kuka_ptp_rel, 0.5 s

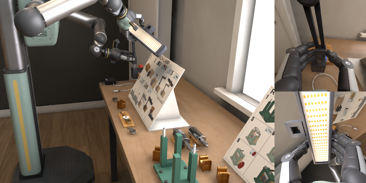R joints 125 98 -102 125 -56 21 -65, 500 -331 389, 58 58 -58, -71 0 -71, 56, tips 0 -38 145, 23 36 146, 0 36 146, -23 36 146. L joints 69 19 -103 115 -53 -103 -116, 556 12 174, 97 1 -26, 1 -100 -1, 26, tips 0 23 144, 23 -21 146, 0 -21 146, -23 -22 146. Torso joints 726. Base. Camera 193 -1586 557, 22 91 -35, 97 -24 0

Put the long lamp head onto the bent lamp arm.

R: PTP_REL {A1 -0.03, A2 -0.07, A3 -0.04, A4 -0.13, A5 0.04, A6 0.03, A7 -0.06}
R: GRIP(41.0)
L: PTP_REL {A1 1.38, A2 -2.79, A3 -5.83, A4 -3.96, A5 -0.56, A6 0.85, A7 6.49}
L: GRIP(11.2)
